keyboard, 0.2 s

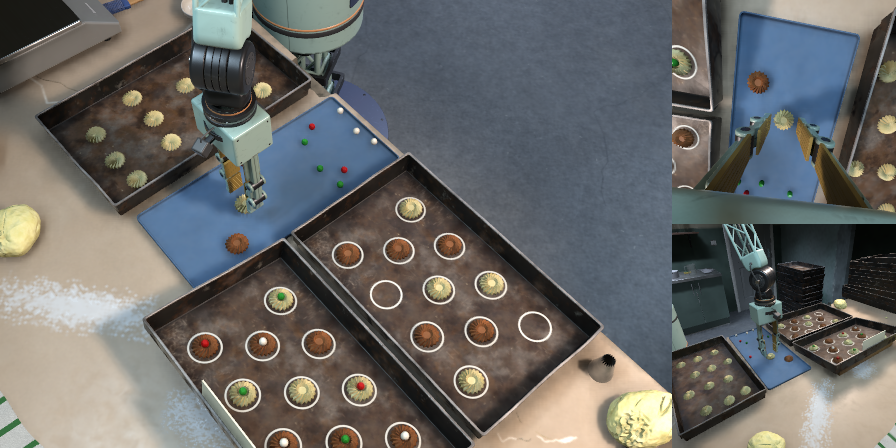R -167 1187 843, 0 100 0, -67 0 75, 52. Base. Camera 2111, 1 84 54, 100 -1 0

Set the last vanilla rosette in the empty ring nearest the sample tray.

> a1 f14
